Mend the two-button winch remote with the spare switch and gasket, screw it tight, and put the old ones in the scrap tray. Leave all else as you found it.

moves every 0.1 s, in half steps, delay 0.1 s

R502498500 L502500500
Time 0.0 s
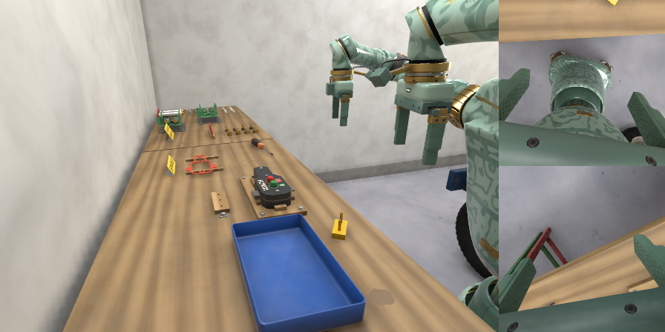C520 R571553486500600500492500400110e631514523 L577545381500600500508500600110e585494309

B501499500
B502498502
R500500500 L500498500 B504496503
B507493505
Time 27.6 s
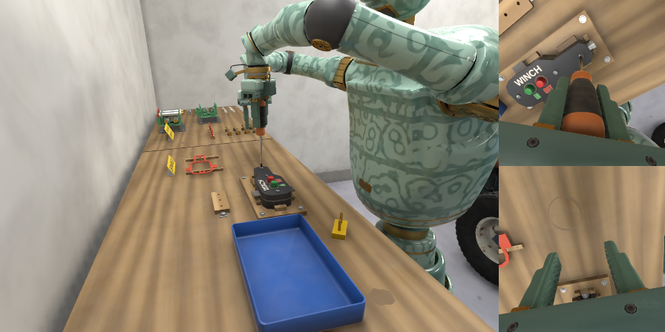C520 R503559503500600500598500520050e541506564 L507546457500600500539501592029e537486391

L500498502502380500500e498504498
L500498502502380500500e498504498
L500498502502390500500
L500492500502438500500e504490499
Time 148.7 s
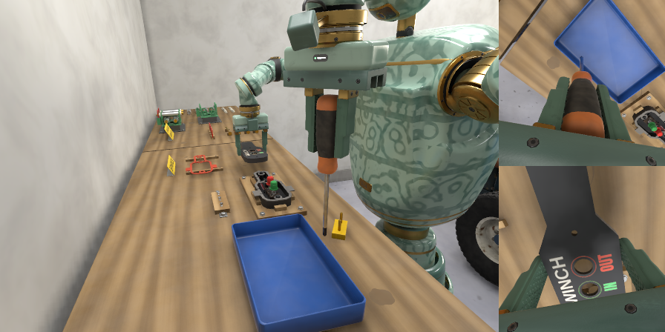C520 R498581489500600500598500520078e528514554 L524529341500600500432500573029e590486312

R495568525e508526510
R498546510
R500524500
hold
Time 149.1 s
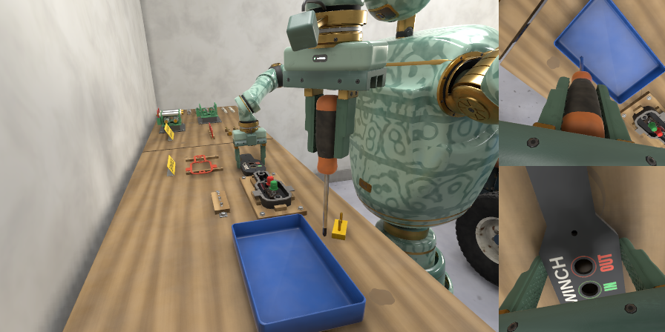C520 R497592493500600500598500520078e528518555 L524529341500600500432500573029e590486312

hold
hold
R502500500500500500522
hold
hold
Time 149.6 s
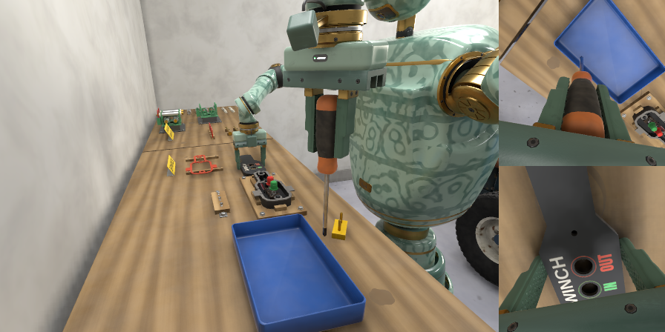C520 R497592493500600500598500520100e528518555 L524529341500600500432500573029e590486312

hold
R500488500
R500468500
R502448500
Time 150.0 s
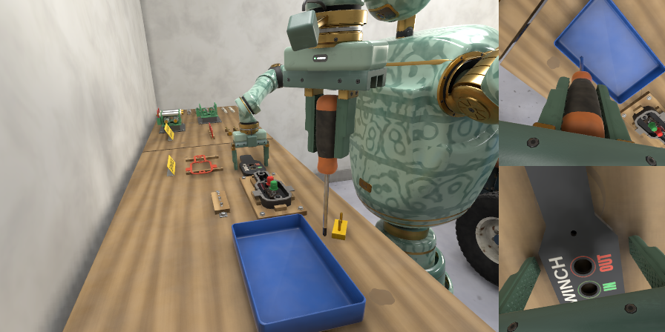C520 R497591493500600500598500520100e529517555 L524529341500600500432500573029e590486312

R502432500
R502428502
R500434502
R500452500
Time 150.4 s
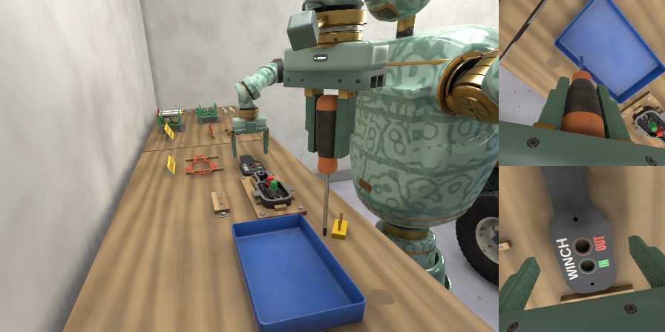C520 R497577493500600500598501520100e530511556 L524529341500600500432500573029e590486312

R500476500
hold
hold
hold
hold
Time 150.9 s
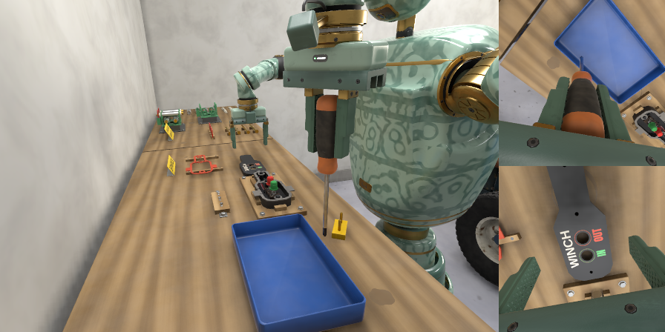C520 R497572493500600500598500520100e530510556 L524529341500600500432500573029e590486312

hold
R502500498
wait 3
B500503500
B499511500
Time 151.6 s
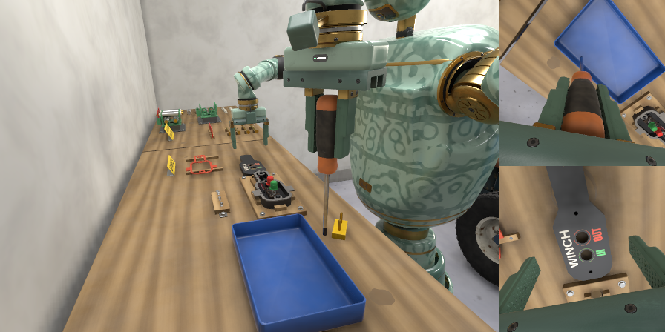C520 R497573492500600500598500520100e530510556 L524529341500600500432500573029e590486312

B499523500
B498535500
B497544499
B497549499
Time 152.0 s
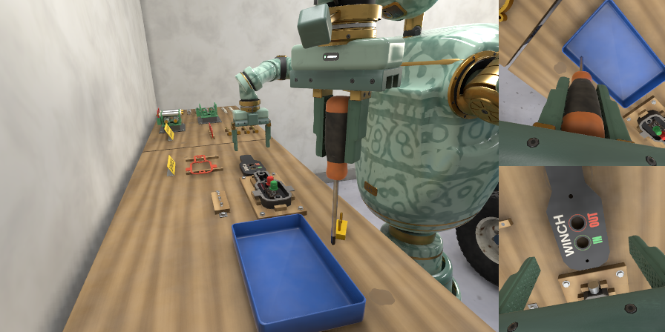C520 R500573482500600500598500520100e534510543 L527529331500600500432500573029e593486299

B497551499
R500500502 B497549500
B497545500
B498537500
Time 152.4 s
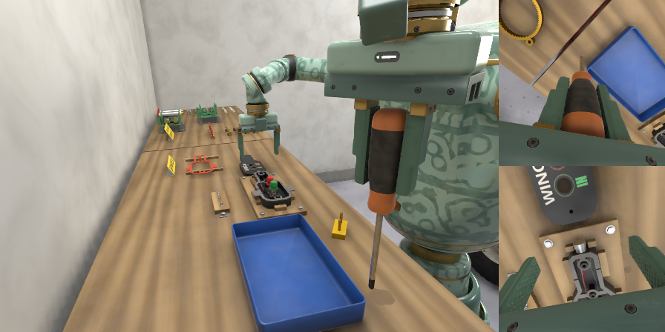C520 R505573461500600500598500520100e539510523 L532529310500600500432500573029e598486279

B498526499
B499514500
hold
hold
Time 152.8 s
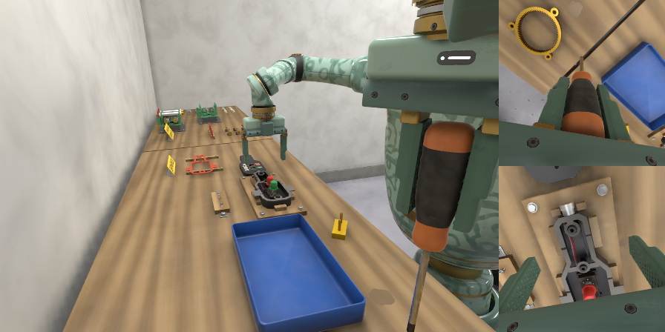C520 R508572452500600500598500520100e541510516 L535529301500600501432499573029e600486271

hold
hold
R503498495500500500460
R503496474500500500460
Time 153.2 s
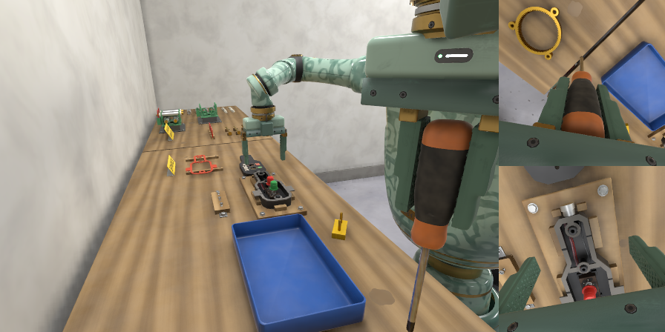C520 R508573452500600500598500520098e541510516 L535529301500600500432500573029e600486272

R506492450500500500460
R509488424500498500472
R511488415
R509498426
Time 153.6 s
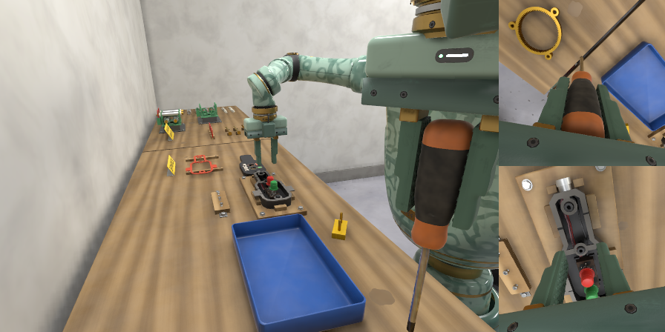C520 R509571440500600500598500521032e533507506 L535529301500600500432500573029e600486272

R506508448
R506510473
hold
hold
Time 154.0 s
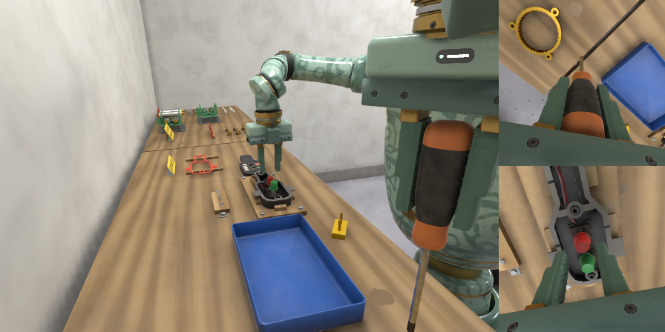C520 R510572431500600500598500520032e529507500 L535529301500600500432500573029e600486272

hold
hold
R500514502
R500528502
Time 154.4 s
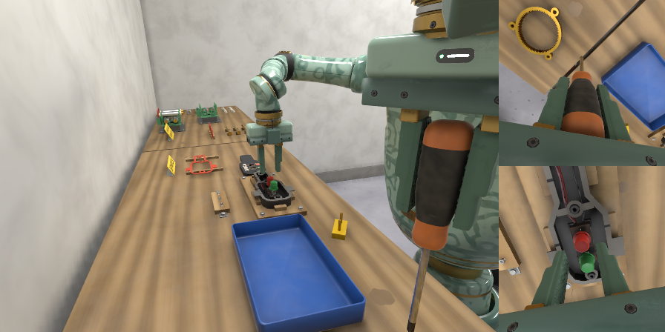C520 R510573431500600500598500521032e529508500 L535529301500600500432500573029e600486272

R501532504
R502526502500498500500
R502516502
R502506500500500500500
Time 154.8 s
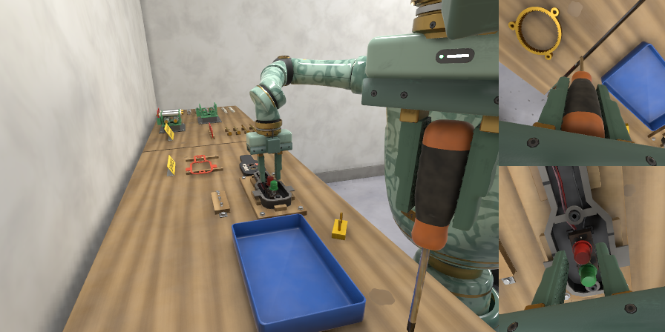C520 R510579431500600500598500522032e528511500 L535529301500600500432500573029e600486272

hold
hold
R502498500500500500481
hold
hold
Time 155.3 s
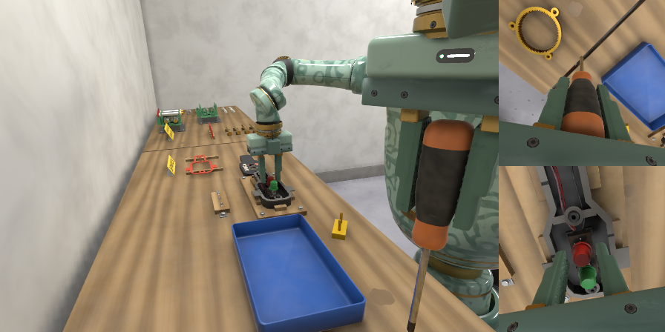C520 R510579431500600500598500521017e528511500 L535529301500600500432500573029e600486272

R500494500
R500470500500500500493
R504446499500502500500
R525442487500508500500
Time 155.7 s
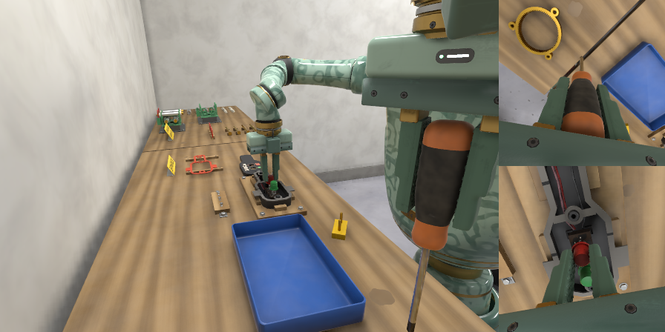C520 R510575431500600500598500521017e529508500 L535529301500600500432500573029e600486272

R548454473502516500500
R568482459502522500500
R579508451500526498500
R582528449500526498500
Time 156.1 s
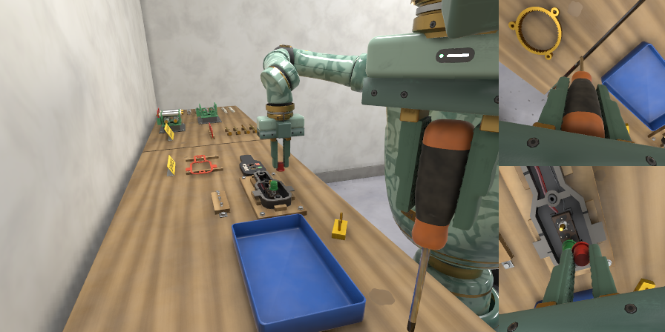C520 R521568424499600500600501508017e526501494 L535529301500600500432500573029e600486272

R579540453500526498500
R575552454500526500500
R568558459498524500500
R551562468498518500500
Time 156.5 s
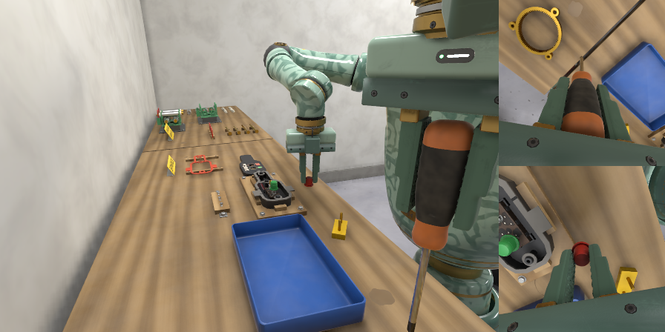C520 R537577414500600501599501489017e521503479 L535529301500600500432500573029e600486272

R537564479498512500500
R518550489
R507534497
R502516500
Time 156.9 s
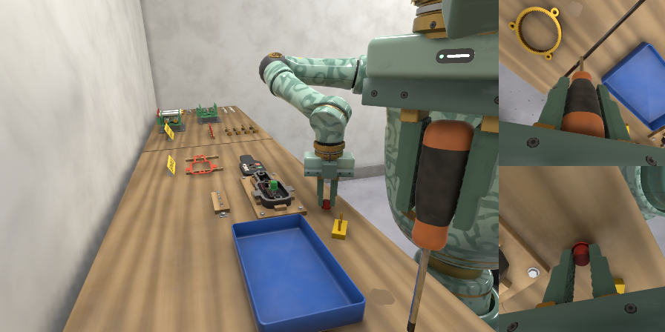C520 R543589410500600500598500482017e518511473 L535529301500600500432500573029e600486272

hold
R500500500
hold
R500500500500500500510
R500500500500500500507
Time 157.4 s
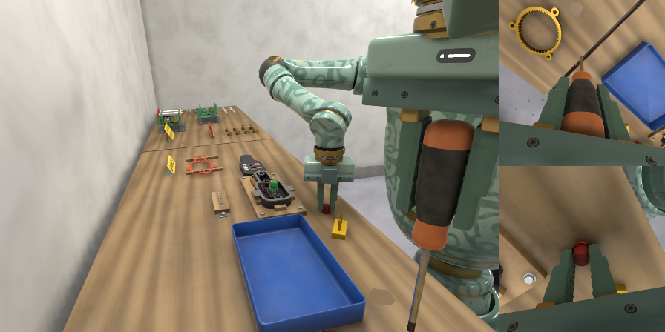C520 R543590410500600500598500482018e518511473 L535529301500600500432500573029e600486272

hold
hold
R502496500
R502478500
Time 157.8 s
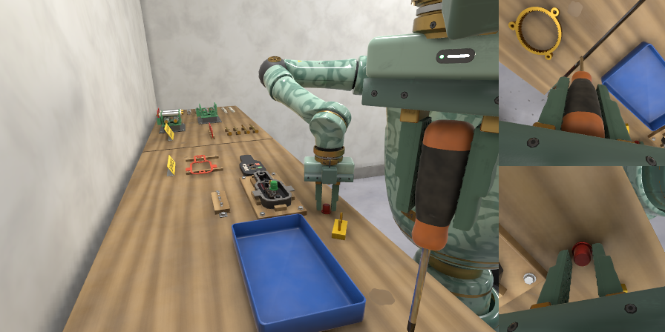C520 R543591410500600500598500482024e518511473 L535529301500600500432500573029e600486272

R497458504
R484442511500494500500
R469438522500488500500
R451442533500482500500
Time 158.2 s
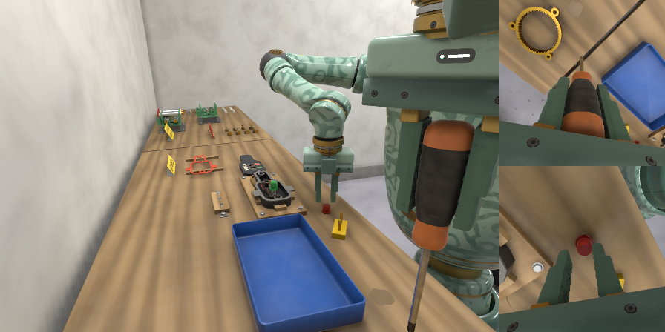C520 R541581411500600500599500485024e520503478 L535529301500600500432500573029e600486272

R437452538500480500500
R430462545500476500500
R427470547500474500500
R425478548500474500500
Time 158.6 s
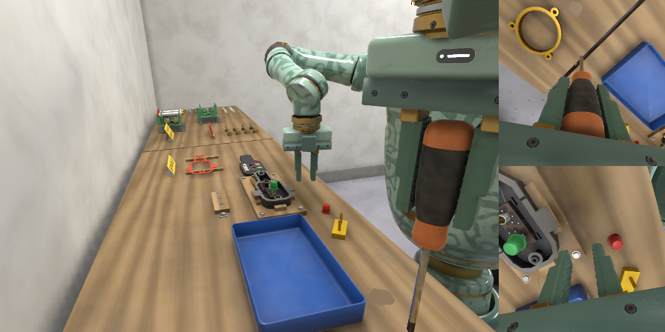C520 R527572420500600499600500501024e526502492 L535529301500600500432500573029e600486272

R427490547502474500500
R434510542502478502500
R446532534500482502500
R469550520
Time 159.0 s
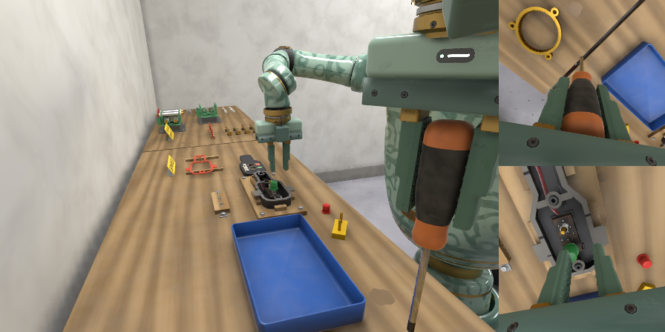C520 R513571430500600500598500518024e529507500 L535529301500600500432500573029e600486272

R488558508500496500500
R500548500
R502532498
R502516498
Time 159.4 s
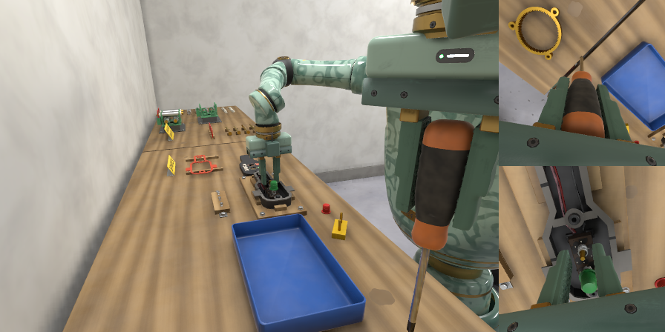C520 R510582431501600500598499521024e528513499 L535529301500600500432500573029e600486272

hold
hold
hold
hold
R502500502500500502485
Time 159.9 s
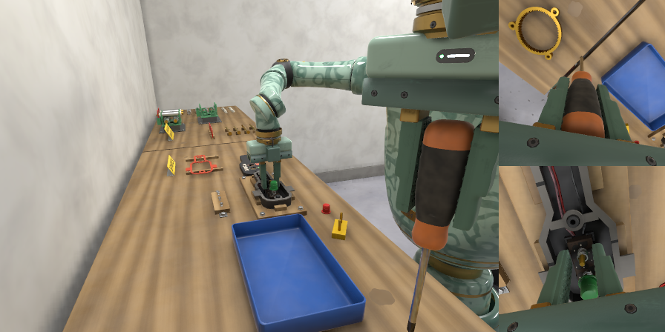C520 R510584431500600500598500521024e528513499 L535529301500600500432500573029e600486272

hold
hold
R502496500500500500497
R502482500
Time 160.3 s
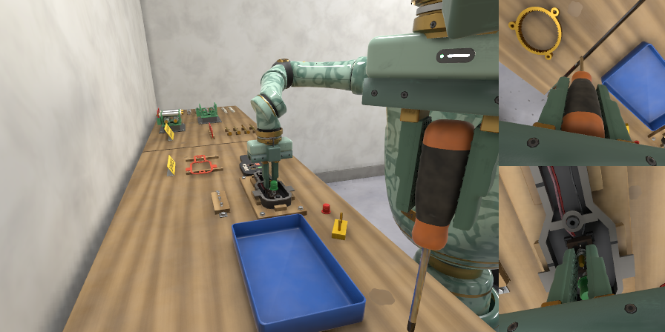C520 R510583432500600500598500521011e528513500 L535529301500600500432500573029e600486272

R500464500
R500450500
R505444497
R521452476500506500500
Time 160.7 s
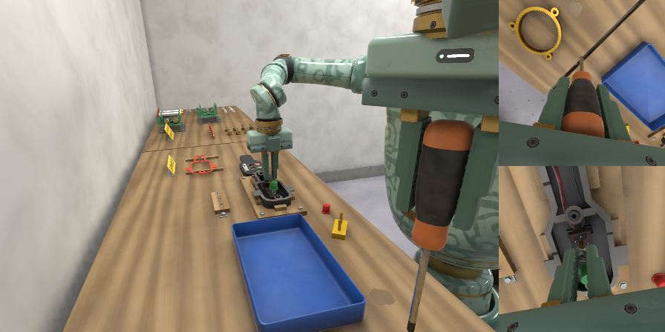C520 R510574431500600500598500521011e529508500 L535529301500600500432500573029e600486272

R541464449502514498500
R553480429502518498500
R557492422500518500500
R561500422500518500500
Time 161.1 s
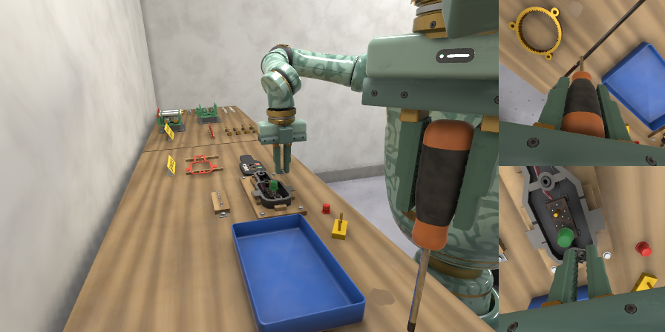C520 R520569418500600500600500510011e524501488 L535529301500600500432500573029e600486272

R561502422500520500500
R561506422500520500500
R559510420498520500500
R559514420498520500500
